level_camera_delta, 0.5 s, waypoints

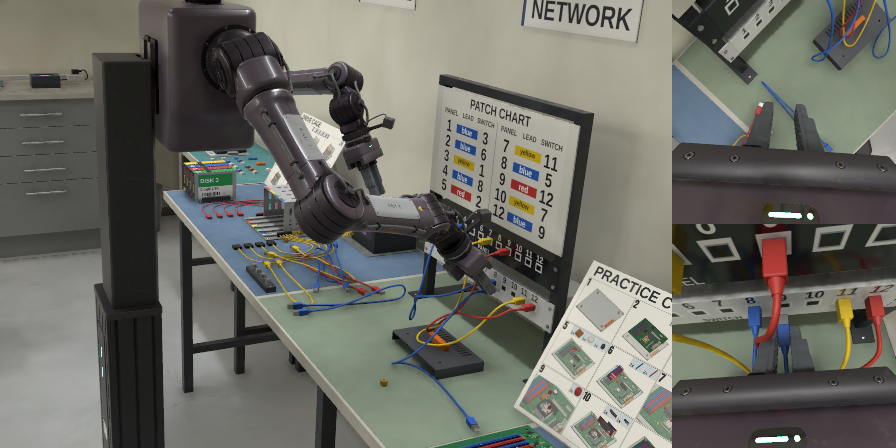R 351 646 1572, 61 74 28, 41 0 -91, 13. L 121 518 1824, 39 90 -18, -43 1 -90, 23. Base. Camera 805, 1 31 95, 100 -4 0

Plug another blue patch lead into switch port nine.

R502499499500500500487 L500500500 B500500500
